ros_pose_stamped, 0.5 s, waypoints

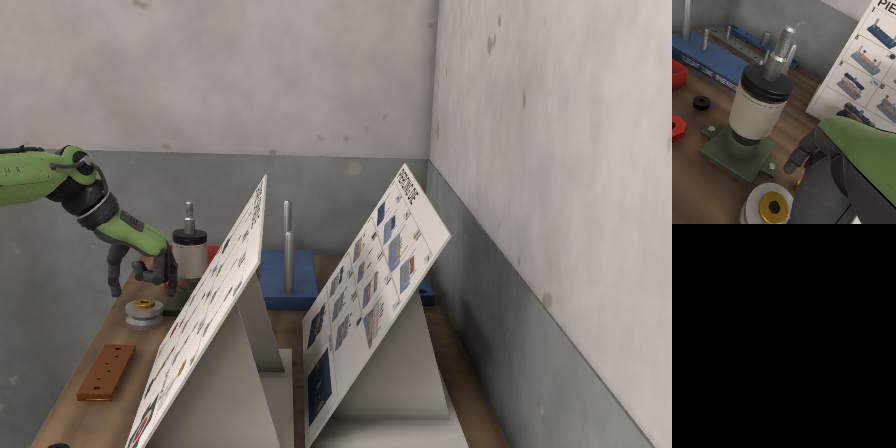R 381 -372 58, 11 10 -99, 66 -75 0, 46, tips 15 5 125, 15 88 126, 6 44 74, -10 40 66. Base. Camera -558 -1368 518, 80 54 -25, 57 -82 3
pose: {position: {x: 0.3814, y: -0.3724, z: 0.0578}, orientation: {x: -0.933, y: -0.352, z: -0.071, w: 0.027}}
gripper: {position: 0.0457}
thumb: {thumb_x: 0.0154, thumb_y: 0.0051, thumb_z: 0.1247}
index: {index_x: 0.0154, index_y: 0.0878, index_z: 0.1258}
middle: {middle_x: 0.0064, middle_y: 0.0439, middle_z: 0.0743}
ring: {ring_x: -0.0097, ring_y: 0.0404, ring_z: 0.0659}
base: {forward: 0.0000, left: 0.0000, turn_left: 0.000}

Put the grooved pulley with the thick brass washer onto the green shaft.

pose: {position: {x: 0.3823, y: -0.3733, z: 0.0324}, orientation: {x: -0.924, y: -0.375, z: -0.070, w: 0.029}}
gripper: {position: 0.0459}
thumb: {thumb_x: 0.0154, thumb_y: 0.0052, thumb_z: 0.1247}
index: {index_x: 0.0154, index_y: 0.0880, index_z: 0.1258}
middle: {middle_x: 0.0064, middle_y: 0.0439, middle_z: 0.0744}
